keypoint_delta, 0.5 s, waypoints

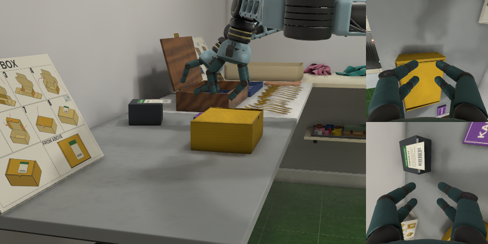R 24 198 1654, -67 74 1, 74 67 -1, 41, tips 19 -29 131, 19 28 131, -19 28 131, -19 -29 131. L 106 173 1299, -25 97 7, -93 -26 27, 32, tips 19 24 131, 19 -24 131, -19 -24 131, -19 24 131. Base. Camera 1139, 0 19 98, 100 1 0

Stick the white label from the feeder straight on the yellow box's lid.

R501499497496496501502502501t500500500i500500500m500500500r500500500 L500500498496498501505501499t500500500i500499500m500500500r500500500 B528481500
